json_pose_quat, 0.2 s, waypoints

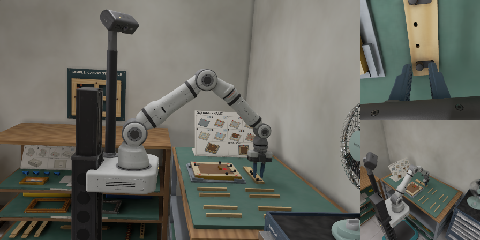R 663 63 55, 0 -1 -100, 100 5 0, 23. Base. Camera 217 -1526 567, 3 99 -16, 100 -2 5
{"arm": {"position": [0.663, 0.063, 0.055], "rotation": [0.002, 0.690, 0.724, -0.002], "gripper": 0.023}, "base": [0.000, 0.000, 0.000]}

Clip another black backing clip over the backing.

{"arm": {"position": [0.663, 0.063, 0.043]}}
